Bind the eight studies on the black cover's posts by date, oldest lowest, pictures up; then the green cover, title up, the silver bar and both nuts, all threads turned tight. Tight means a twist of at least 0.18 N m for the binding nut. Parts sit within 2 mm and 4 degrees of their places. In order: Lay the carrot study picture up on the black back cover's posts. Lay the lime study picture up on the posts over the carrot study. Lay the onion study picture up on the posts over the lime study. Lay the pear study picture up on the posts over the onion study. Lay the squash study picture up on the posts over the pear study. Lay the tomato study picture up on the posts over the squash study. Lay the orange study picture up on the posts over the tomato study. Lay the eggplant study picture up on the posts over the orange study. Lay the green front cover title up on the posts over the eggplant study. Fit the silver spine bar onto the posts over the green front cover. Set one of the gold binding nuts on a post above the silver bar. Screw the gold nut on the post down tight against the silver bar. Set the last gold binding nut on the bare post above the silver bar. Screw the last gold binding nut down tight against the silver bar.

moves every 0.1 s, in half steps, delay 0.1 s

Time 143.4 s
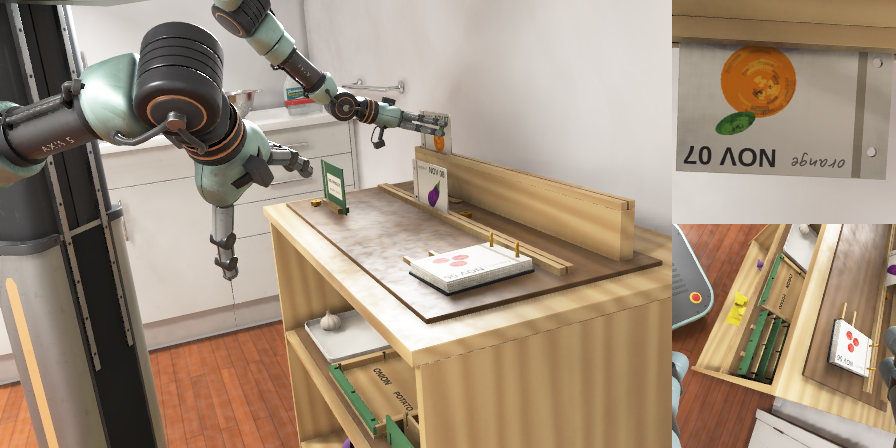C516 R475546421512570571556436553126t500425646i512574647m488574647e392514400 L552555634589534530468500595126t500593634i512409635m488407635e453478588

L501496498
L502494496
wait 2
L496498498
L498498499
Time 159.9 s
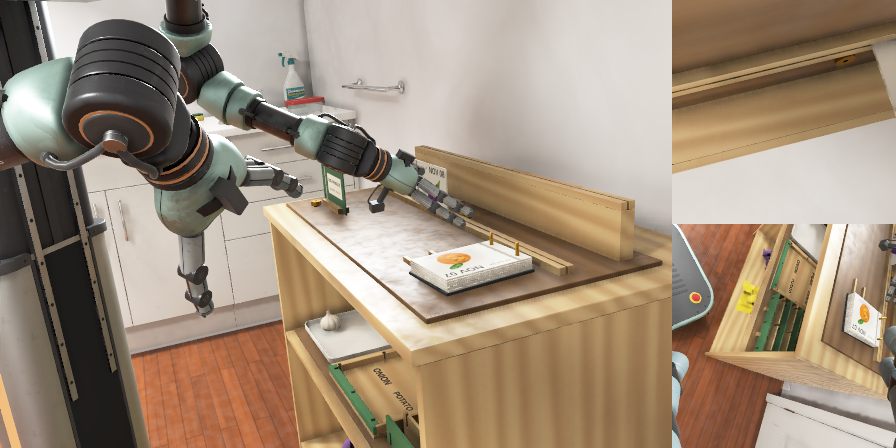C516 R473546397515570570558436551126t500425646i512574647m488574647e389514380 L543574541581546537470479593126t500593633i512408635m488407634e434502540

L485508633483500478500
L488504632484500480500
L490500626485498483500
L492498616487498486500
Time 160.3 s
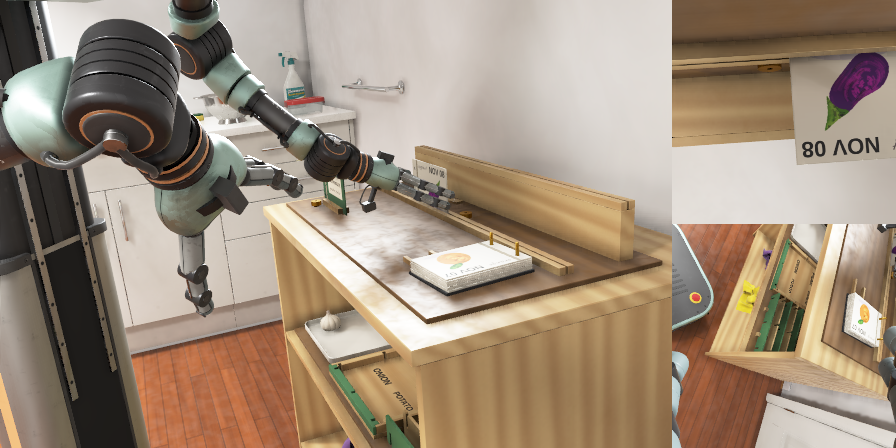C516 R473546397515570570558436551126t500425646i512574647m488574647e389514380 L540576565587539532469492595126t500593633i512408635m488407634e438493553

L492498590489498491500
L495498559493498495500
L498498525497498497500
hold
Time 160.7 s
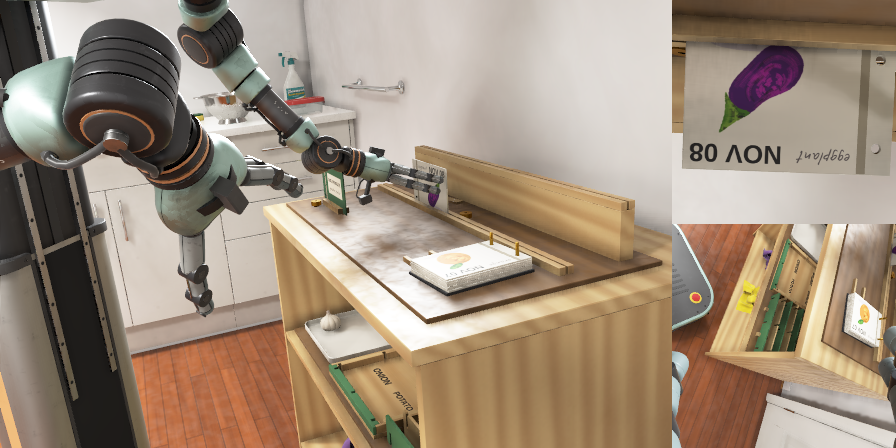C516 R473546397515570570558436551126t500425646i512574647m488574647e389514380 L539576582588536530468500595126t500593633i512408635m488407634e442491555

hold
hold
hold
hold
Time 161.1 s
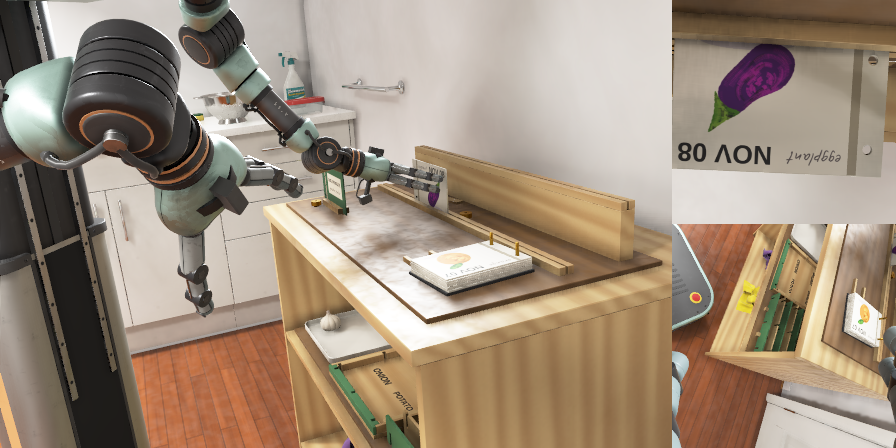C516 R473546397515570570558436551126t500425646i512574647m488574647e389514380 L539576583589535530467500594126t500593633i512408635m488407634e442491555

L500496496
hold
hold
hold
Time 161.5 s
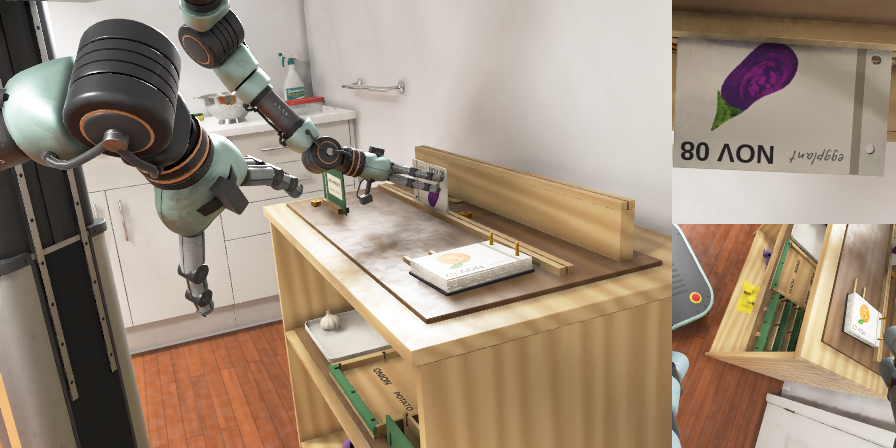C516 R473546397515570570558436551126t500425646i512574647m488574647e389514380 L540576582589535530467501594126t500593633i512408635m488407634e442491555

L518504503
L536510507
L542508509
L533504510
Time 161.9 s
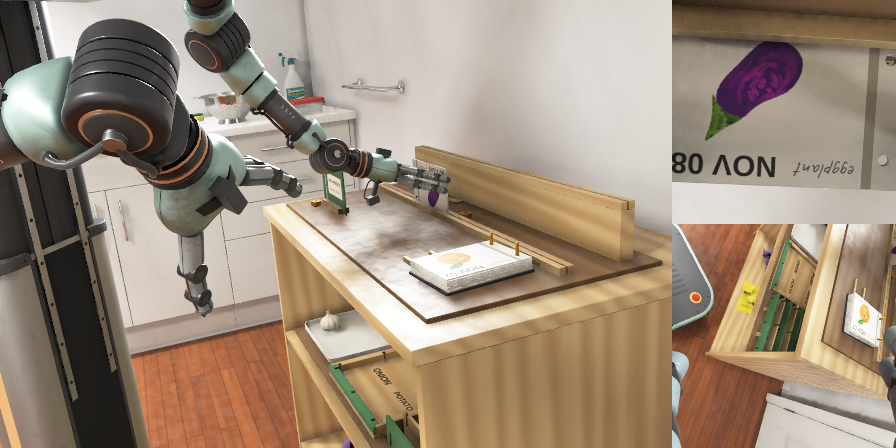C516 R473546397515570570558436551126t500425646i512574647m488574647e389514380 L546577584589535530467500595126t500593633i512408635m488407634e447494552

L519498506
hold
hold
Lt500496503i500504503m500504503
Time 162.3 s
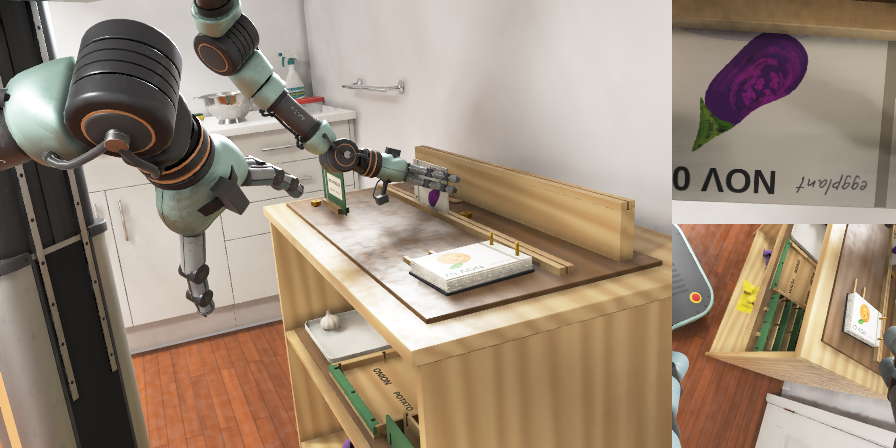C516 R473546397515570570558436551126t500425646i512574647m488574647e389514380 L548577584589535530467501594126t500593633i512408635m488407634e449495552

Lt500488509i500512509m500512509
Lm500511508
Lt500499500i500500499m500502501
Lt500497501i500501499m500505501
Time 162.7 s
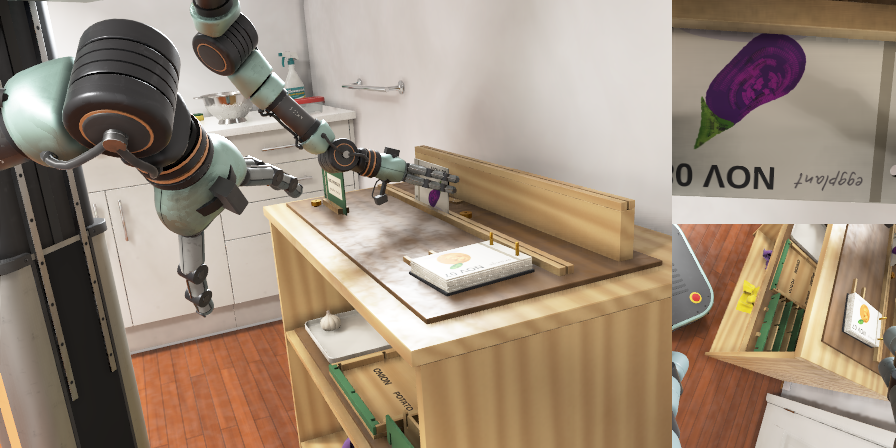C516 R472546397515570570558436551126t500425646i512574647m488574647e389514380 L548577584588535531467500594126t500591636i512412638m488410637e448495552

Lt500493503i500504501m500508503
Lt500490505i500505503m500508504
L493498497i500507503m500508504
L489498495t500491505
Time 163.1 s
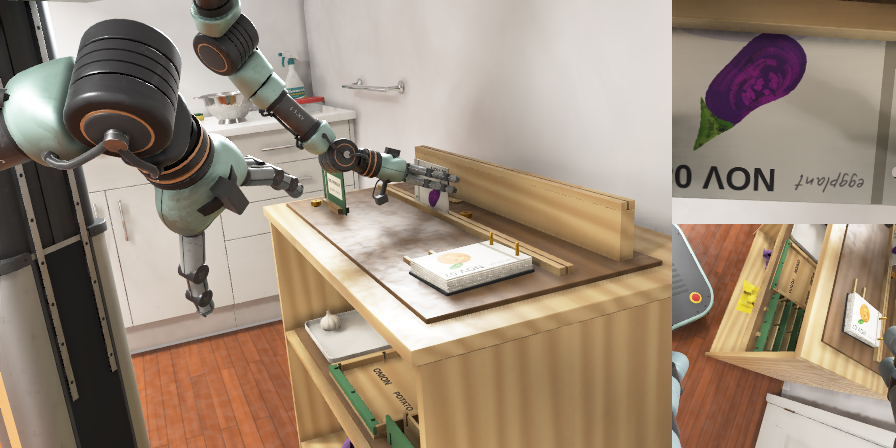C516 R473546397515570570558436551126t500425646i512574647m488574647e389514380 L547577584588535531467500594126t500589636i512413638m488411637e448495552

L491498496i500506503
hold
hold
hold
L498480499
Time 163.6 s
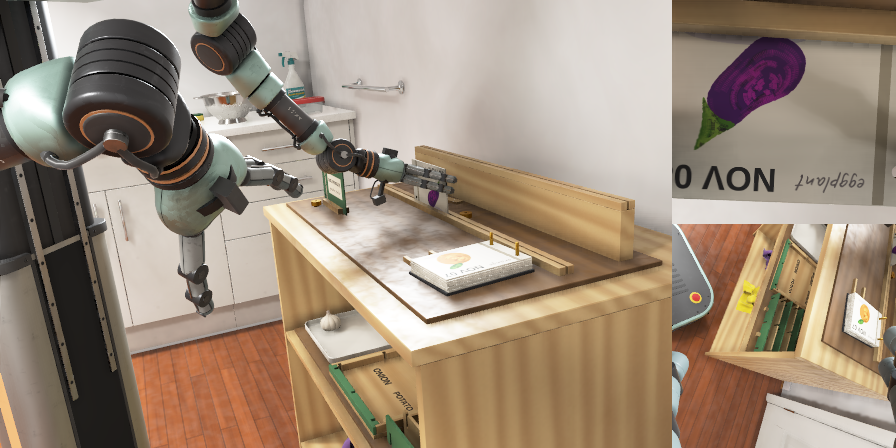C516 R473546397515570570558436551126t500425646i512574647m488574647e389514380 L547577584589535531467500594126t500589636i512413638m488412637e448494552

L498462499
L496452498
L490452493
L473456471503502503500
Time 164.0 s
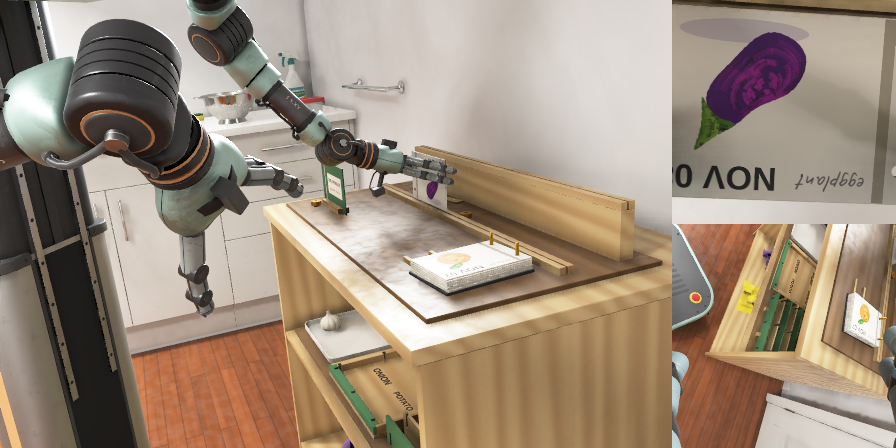C516 R473546397515570570558436551126t500425646i512574647m488574647e389514380 L546569584588535531467501594126t500589636i512413638m488412637e445486559

L459464444502504510500
L463476406505506519500
L479488380506508526500
L489492365506510533500
